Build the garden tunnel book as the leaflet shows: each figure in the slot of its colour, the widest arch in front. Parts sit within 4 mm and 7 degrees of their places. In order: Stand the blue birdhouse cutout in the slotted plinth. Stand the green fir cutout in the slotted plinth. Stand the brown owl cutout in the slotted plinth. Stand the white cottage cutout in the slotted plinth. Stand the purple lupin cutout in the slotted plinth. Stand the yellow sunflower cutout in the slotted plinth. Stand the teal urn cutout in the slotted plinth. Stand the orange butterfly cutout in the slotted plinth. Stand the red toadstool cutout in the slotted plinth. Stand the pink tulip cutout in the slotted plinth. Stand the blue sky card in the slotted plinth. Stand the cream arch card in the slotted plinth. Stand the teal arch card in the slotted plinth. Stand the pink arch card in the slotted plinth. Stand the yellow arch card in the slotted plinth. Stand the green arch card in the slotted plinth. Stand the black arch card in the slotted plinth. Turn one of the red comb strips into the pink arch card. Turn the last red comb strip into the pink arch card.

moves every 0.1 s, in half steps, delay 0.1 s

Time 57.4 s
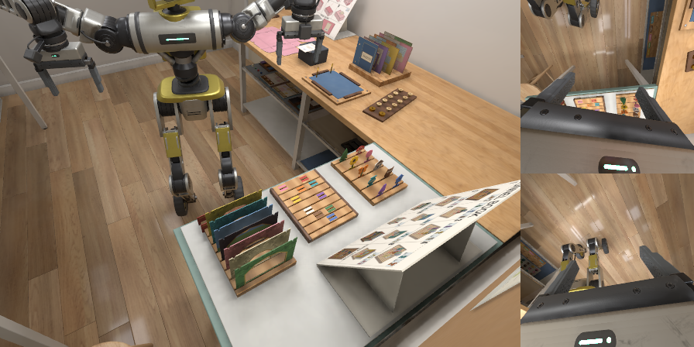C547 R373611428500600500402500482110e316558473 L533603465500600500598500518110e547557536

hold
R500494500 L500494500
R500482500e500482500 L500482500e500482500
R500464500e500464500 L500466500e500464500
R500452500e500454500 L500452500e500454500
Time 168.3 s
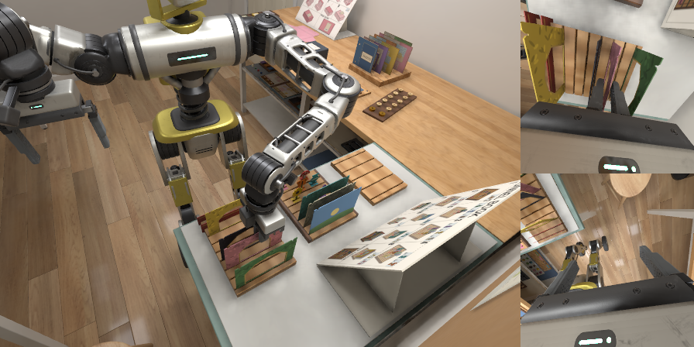C547 R413594347500600500407500462110e348540379 L504648334500600500549500413013e548588391

L500500500500500500486
hold
hold
hold
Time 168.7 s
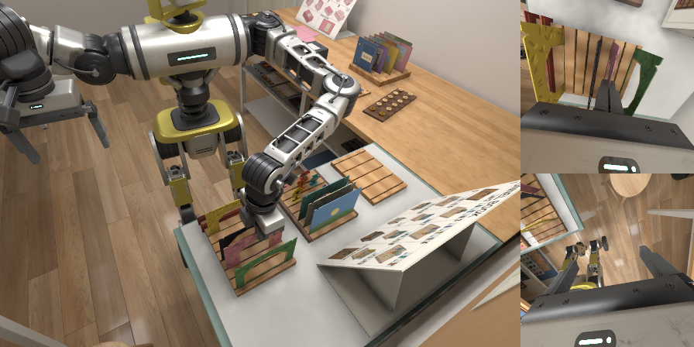C547 R413594347500600500407500462110e348540379 L504648334500600500549500413001e548588391

L500498500
L500484500
L500466500
L502438502
L507416505
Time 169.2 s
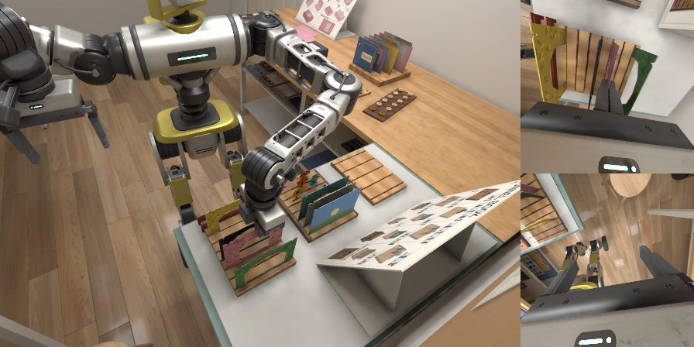C547 R413594347500600500407500462110e348540379 L504643334500600500549500413001e548586391

L515402508
L526402515e520448514
L541410524e531452525
L554422534e540462536
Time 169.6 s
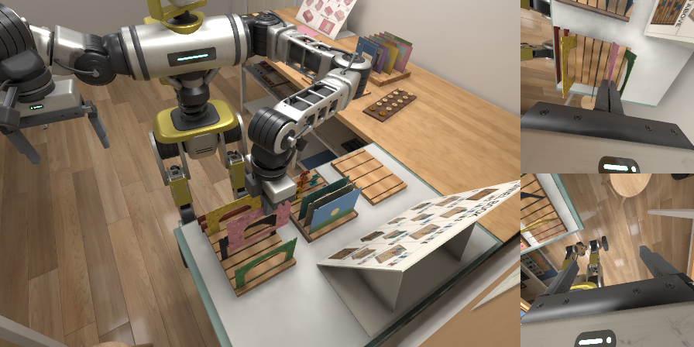C547 R413594347500600500407500462110e348541379 L508623337500600500549500413001e551577393

L564446553e554474552
L566468569
L565486579
L560502584
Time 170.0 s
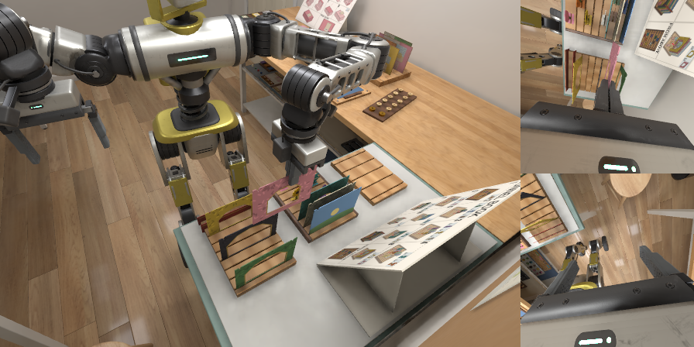C547 R413594347500600500407500462110e348541379 L524612351500600499549499413001e566571408

L558512584
L560520582
L565532573
L568546563
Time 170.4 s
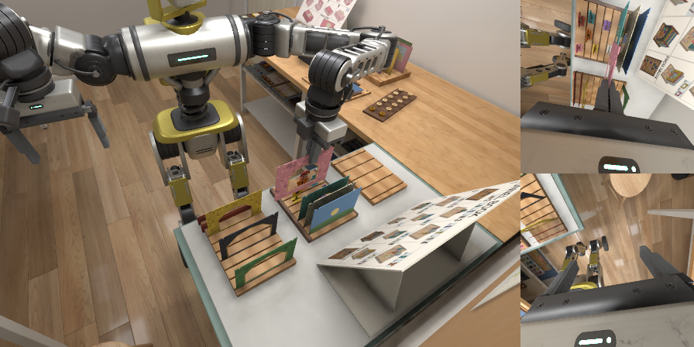C547 R413594347500600500407500462110e348541379 L535615367500600499549499413001e575574422

L562564547
L552578532e515524563
L536588520e509522543
L521586512
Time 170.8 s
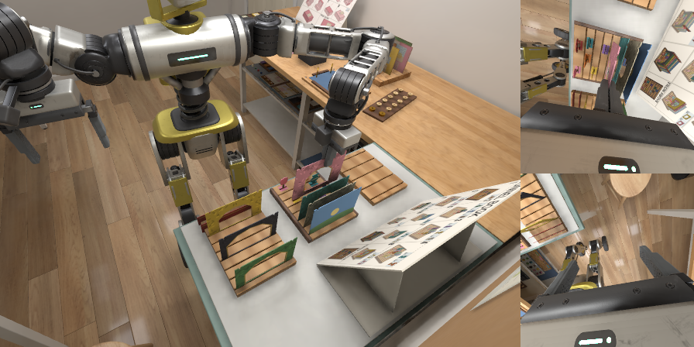C547 R413594347500600500407500462110e348541379 L547630376500600500549500413001e580580438

L509566505
L502540502
L500520500
L500508498
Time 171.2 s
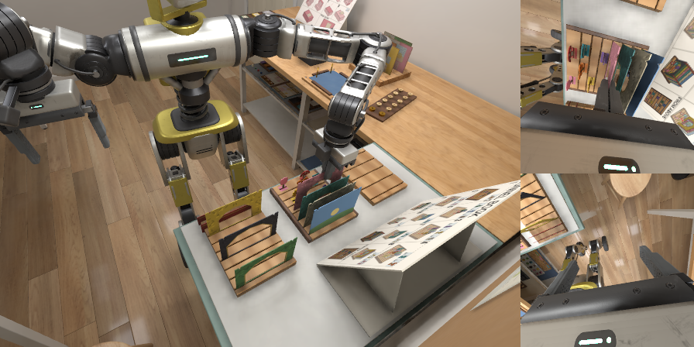C547 R413594347500600500407500462110e348541379 L549642377500600500549500413001e581584442

L500502500
hold
L500500500
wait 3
L500502500
L500504500
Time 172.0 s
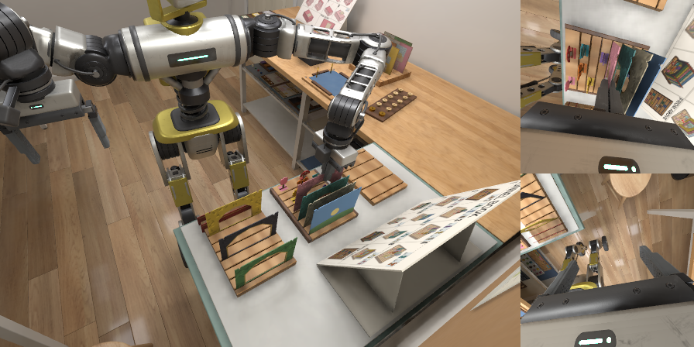C547 R413594347500600500407500462110e348541379 L549643377500600500549500413001e581584441

L500508500
L500510500
L500512500
L500510500
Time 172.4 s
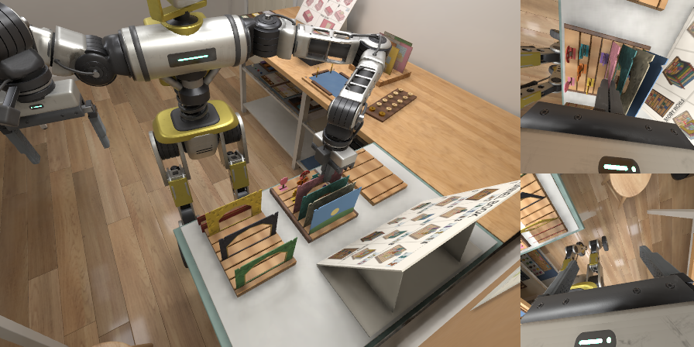C547 R413594347500600500407500462110e348541379 L549644377500600500549500413001e580585441

L500510500
L500510500
L500512500
L500512500
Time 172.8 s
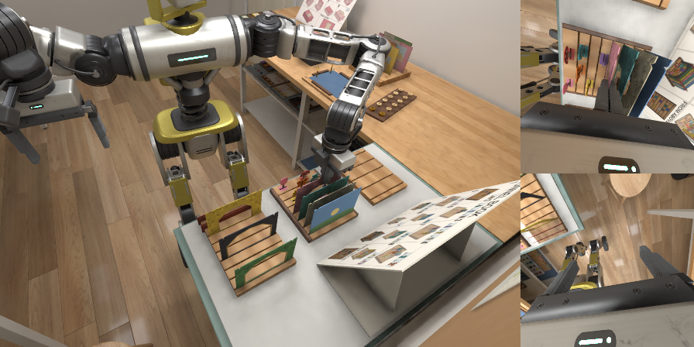C547 R413594347500600500407500462110e348541379 L549647377500600500549500413001e580586441

L500508500
hold
hold
L500502500500500500513
hold
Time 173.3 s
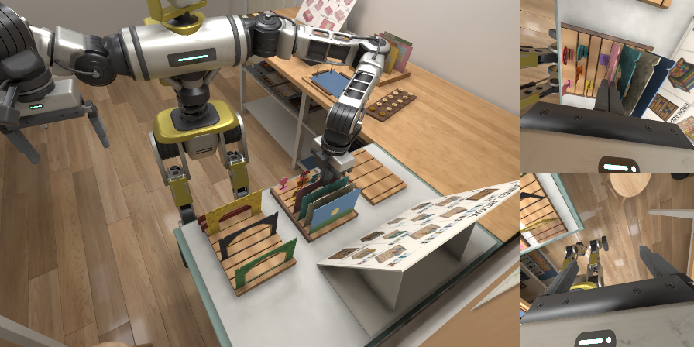C547 R413594347500600500407500462110e348541379 L549648377500600500549500413001e580586441

hold
hold
L500492500
L500476500
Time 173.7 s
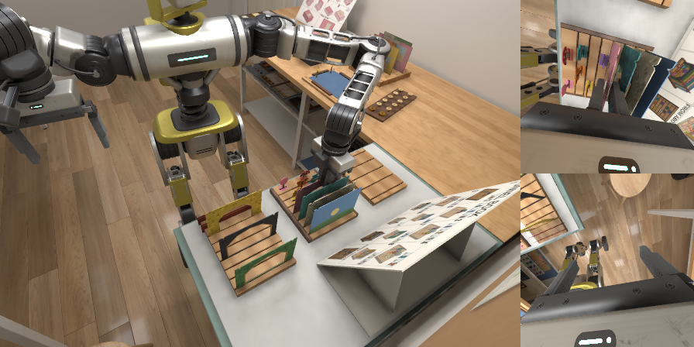C547 R413594347500600500407500462110e348541379 L549648377500600500549500413013e580586441

L500456500
L498440500
L485440494
L462454486
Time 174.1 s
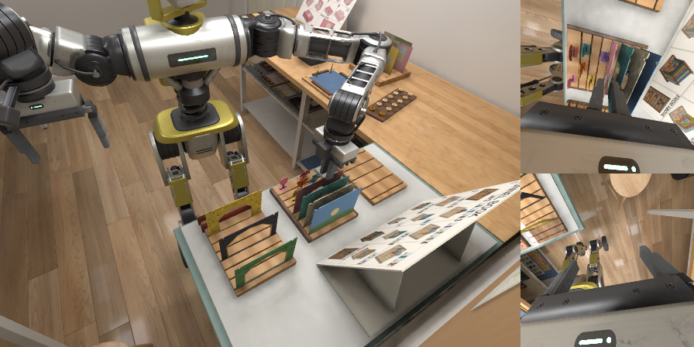C547 R413594347500600500407500462110e348541379 L548637376500600500549499413013e581583441

L435472479e490490449
L414488471e482490428
L404498469e475498418
L402500469
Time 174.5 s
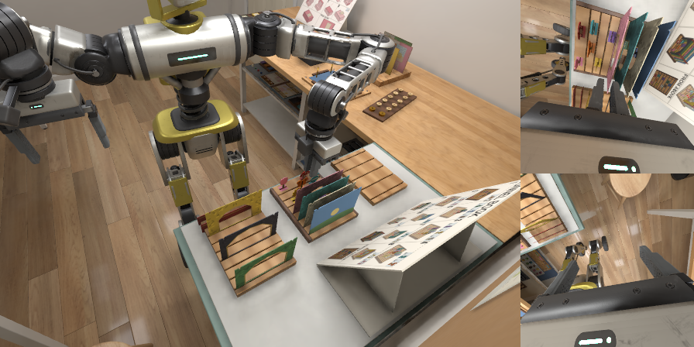C547 R413594347500600500407500462110e348541379 L534633372501600500549500413013e578581431

L402498467
L404500467
L402500467
L402500469
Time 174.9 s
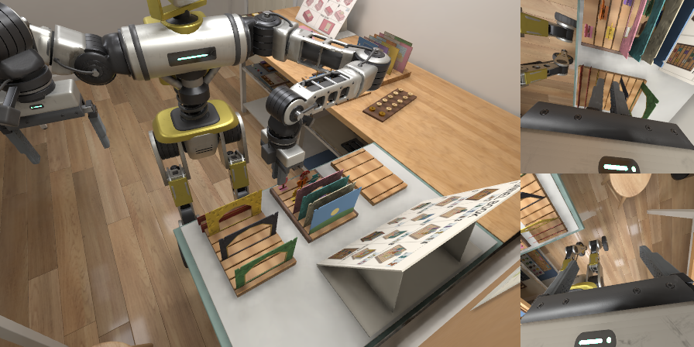C547 R413594347500600500407500462110e348540379 L510633364500600500549500413013e567583408

L406506470e438498429
L414514471
L437520477
L466526488
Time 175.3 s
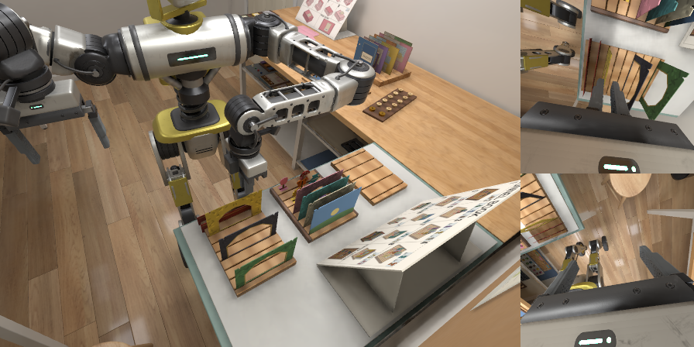C547 R413594347500600500407500462110e348541379 L493635359500600500549500413013e556583397

L490522497
L498512500
hold
L500502500
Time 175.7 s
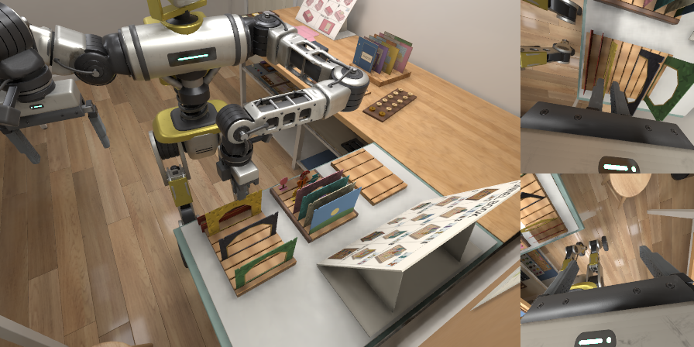C547 R413594347500600500407500462110e348541379 L491638358500600500549500413013e553585394

hold
L500500500
hold
L500504500
L500512500
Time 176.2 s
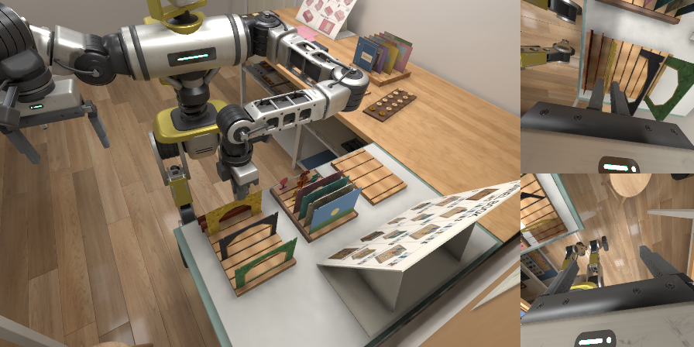C547 R413594347500600500407500462110e348541379 L491639358500600500549500413013e553585394

L500526500
L500538500
L500540500
L500528500
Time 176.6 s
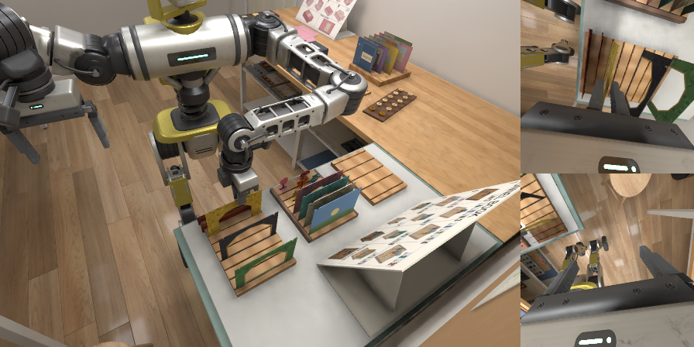C547 R413594347500600500407500462110e348541379 L491646358500600500549500413013e553589395

L500516500
L500508500
hold
hold
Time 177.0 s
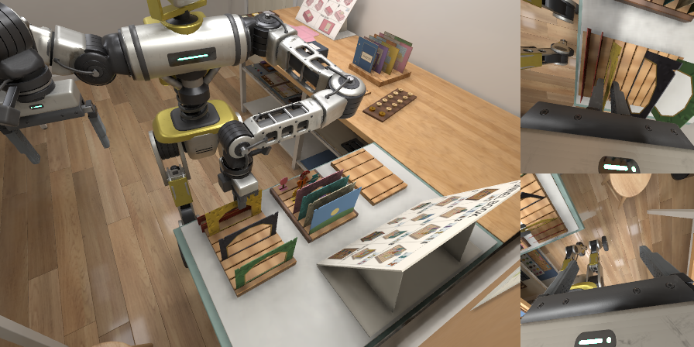C547 R413594347500600500407500462110e348541379 L491648358500600500549500413013e552590395

L500498500500500500486
hold
L500500500
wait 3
L500498500
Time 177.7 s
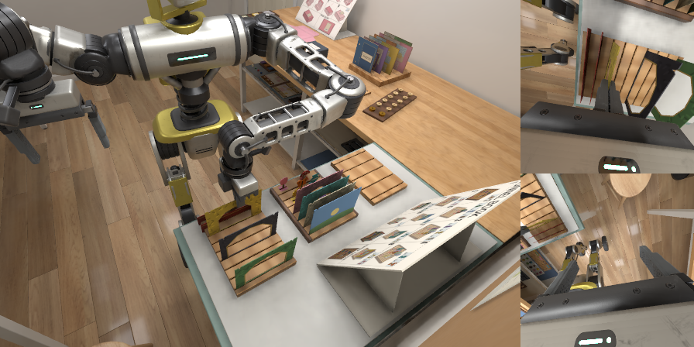C547 R413594347500600500407500462110e348541379 L491648358500600500549500413001e552590395

L500484500
L500464500
L502440502
L509422505
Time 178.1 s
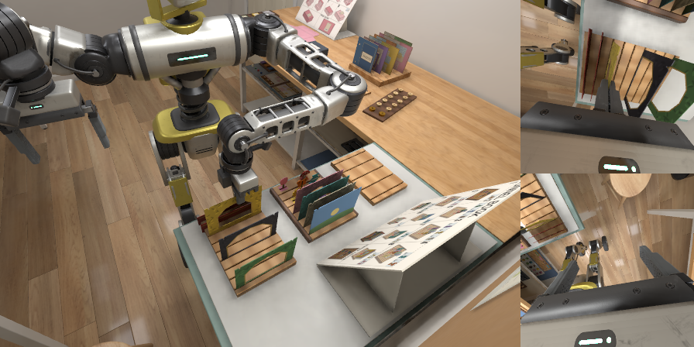C547 R413594347500600500407500462110e348541379 L491641358500600500549500413001e553587395

L530424517
L556438532e551464543
L577460544e566472563
L590478548
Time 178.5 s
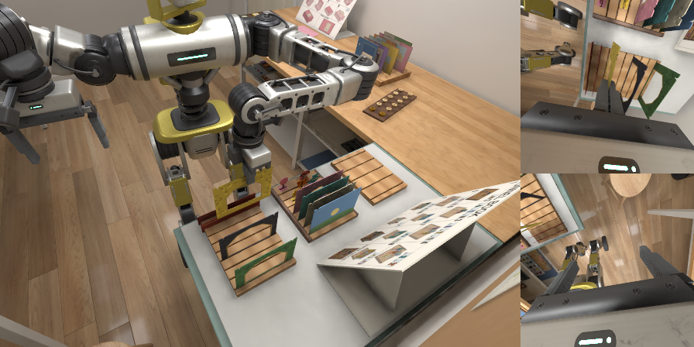C547 R413594347500600500407500462110e348541379 L502627364500600500549500413001e562579403

L597492541
L602500531
L604506528
L602510533
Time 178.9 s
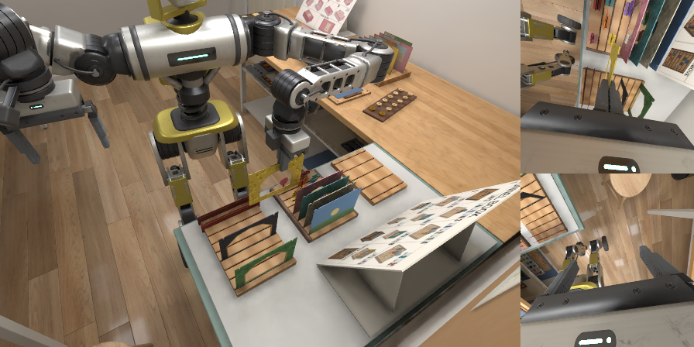C547 R413594347500600500407500462110e348541379 L523627371500600500549500413001e575580421

L597518539
L588530544500500500500
L571548540
L554562532
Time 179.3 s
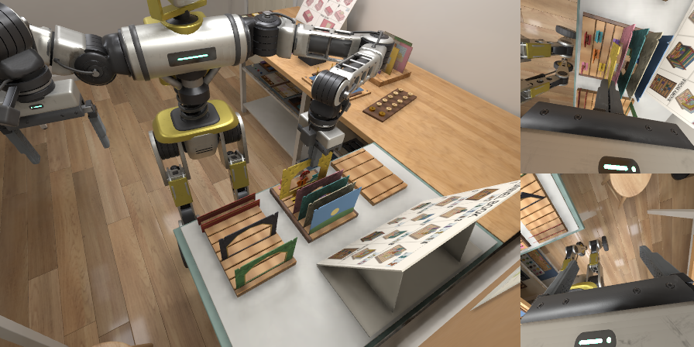C547 R413594347500600500407500462110e348541379 L542633380500600500549500413001e581582441

L530556519
L511540507
L502522500
hold
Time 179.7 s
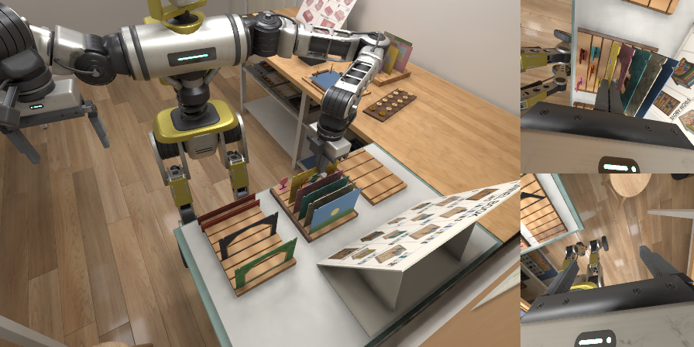C547 R413594347500600500407500462110e348541379 L546642382500600500549500413001e581585446

L500502500
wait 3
L498502500
L498504500
L500508500
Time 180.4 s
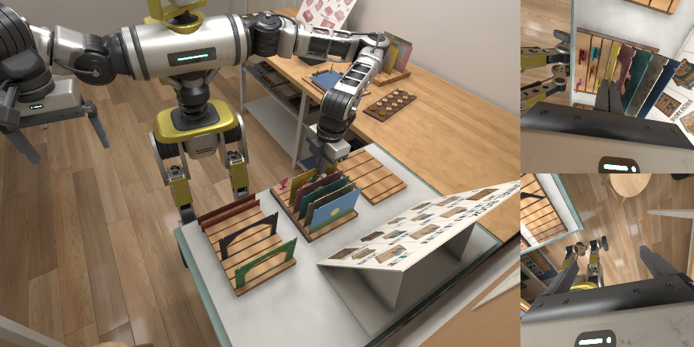C547 R413594347500600500407500462110e348541379 L546643382500600500549500413001e581585446

L500510500
L500512500
L500510500
L500510500
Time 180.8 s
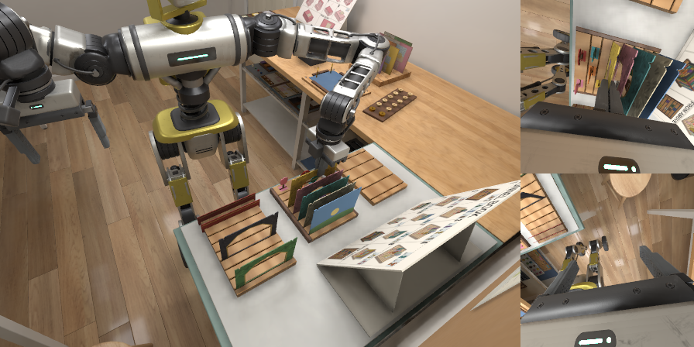C547 R413594347500600500407500462110e348541379 L546645382500600500549500413001e581586445

L500512500e500498498
L500512500e500498498
L500510500e500498498
L500508500
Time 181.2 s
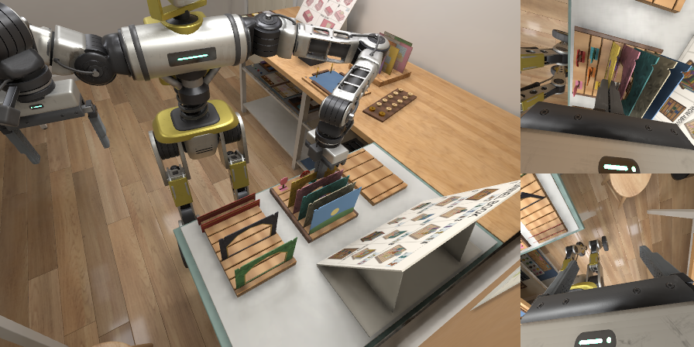C547 R413594347500600500407500462110e348541379 L546647382500600500549500413001e581586445

hold
hold
L500502500500500500513
hold
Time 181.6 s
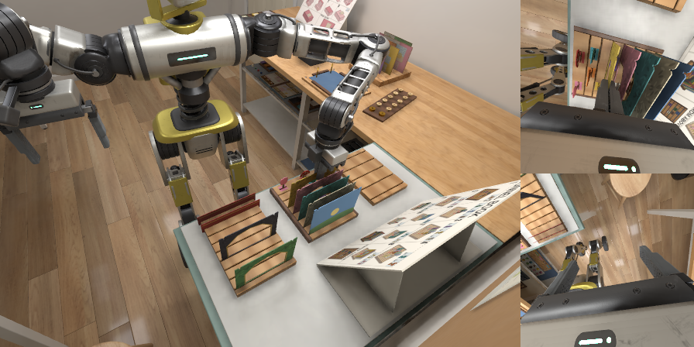C547 R413594347500600500407500462110e348541379 L546648382500600500549500413005e581586445

hold
hold
L500490500
L500472500
L500450500
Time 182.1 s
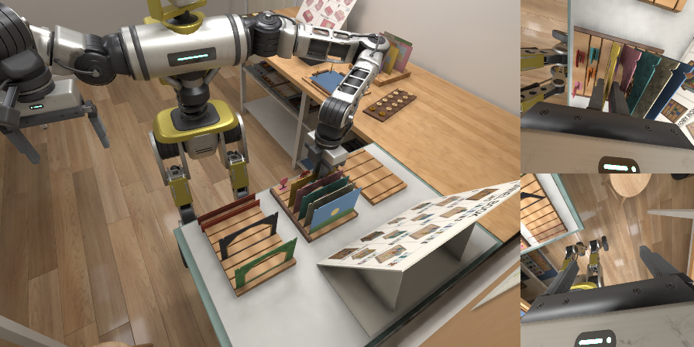C547 R413594347500600500407500462110e348541379 L546648382500600500549500413013e581586445

L500430498
L490434483
L475452457
L460476428
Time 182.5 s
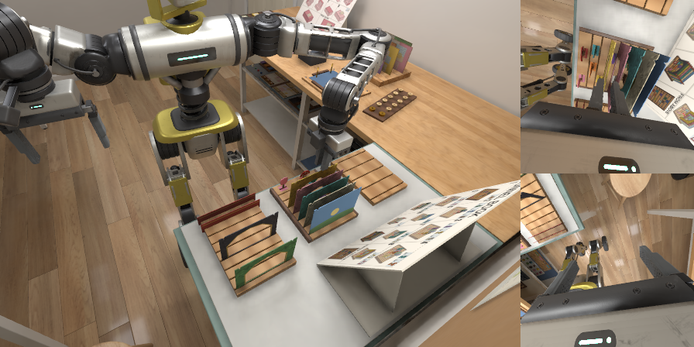C547 R413594347500600500407500462110e348541379 L545635381500600500550500413013e581582444

L450494411
L445504406
L443506404e454498397
L445506404
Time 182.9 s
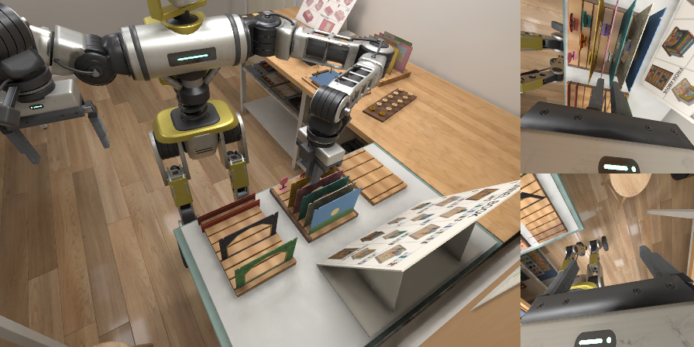C547 R413594347500600500407500462110e348541379 L533632361500600500549500413013e573582418

L445506402
L445506402
L445506402
L447508405
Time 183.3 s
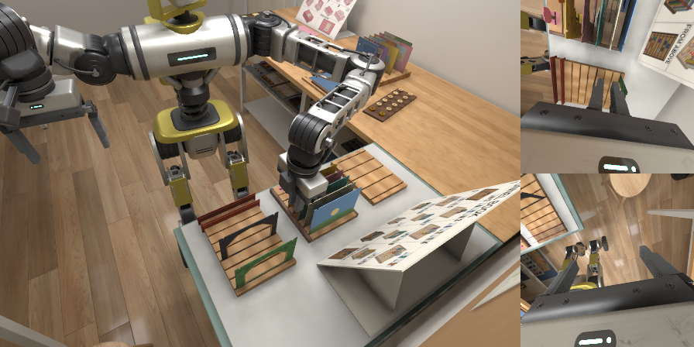C547 R413594347500600500407500462110e348541379 L523633343500600501550501413013e562583403

L450512411
L460516428
L477522456
L492520481
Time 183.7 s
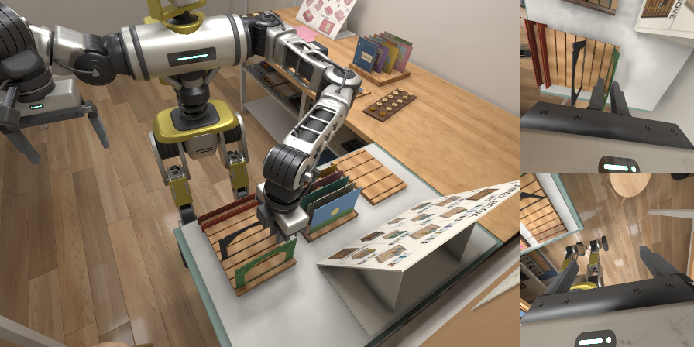C547 R413594347500600500407500462110e348541379 L511636324500600501549501413013e543584388

L499512494
hold
L500502500
hold
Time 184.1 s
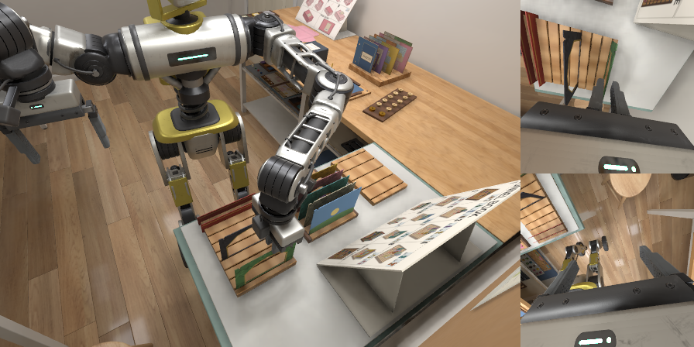C547 R413594347500600500407500462110e348541379 L511638322500600500549500413013e542584387

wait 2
L502510500
L502520500
L500534500
L498540500e498510500
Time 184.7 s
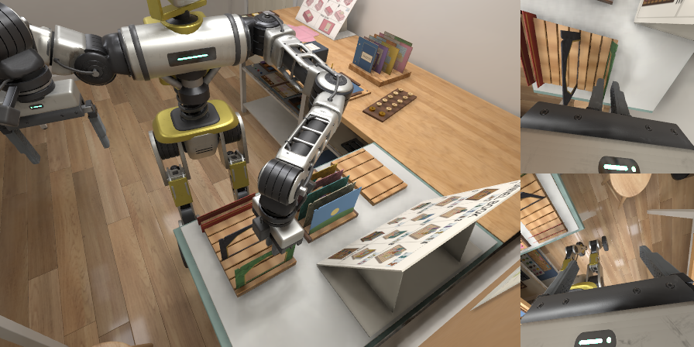C547 R413594347500600500407500462110e348541379 L511641322500600500549500413013e542586388

L498534502e500510502
L500520502
L500512500
hold
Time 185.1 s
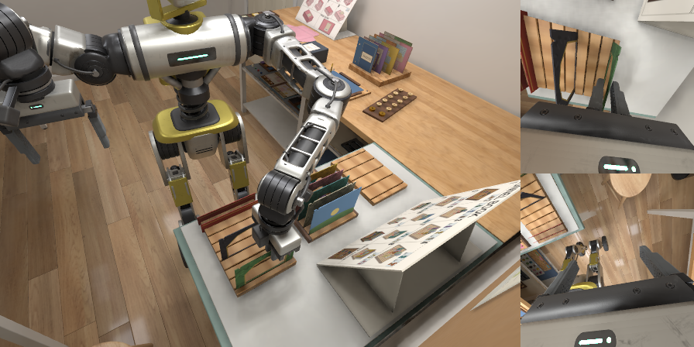C547 R413594347500600500407500462110e348541379 L511647323500600500549500413013e542588388

hold
L500500500500500500486
hold
hold
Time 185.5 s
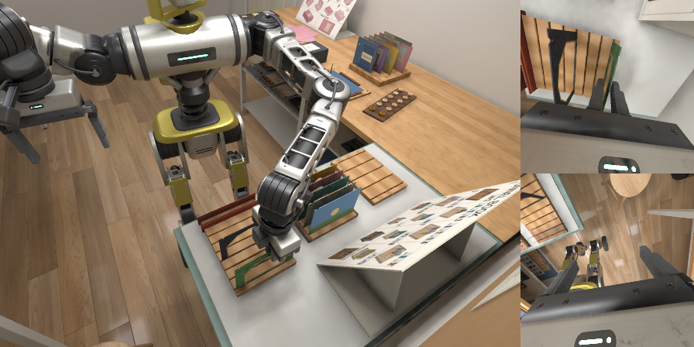C547 R413594347500600500407500462110e348541379 L511648323500600500549500413001e542588388

hold
L500496500
L500484500
L500464502
L504434504
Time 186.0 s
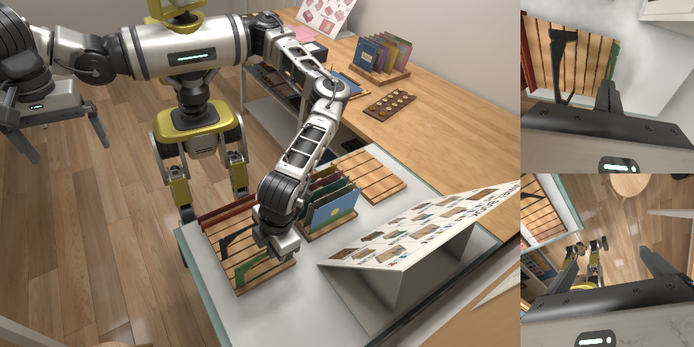C547 R413594347500600500407500462110e348541379 L511647323500600500549500413001e542588388

L511410505
L523398511
Re500500500 L533400520e530448517
L546414535e546454533
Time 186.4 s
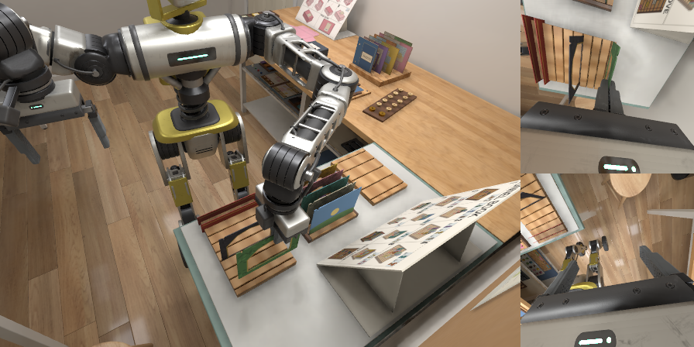C547 R413594347500600500407500462110e348541379 L514627325500600500549500413001e547577390

L552430552
L547452575
L535468593
L522484604
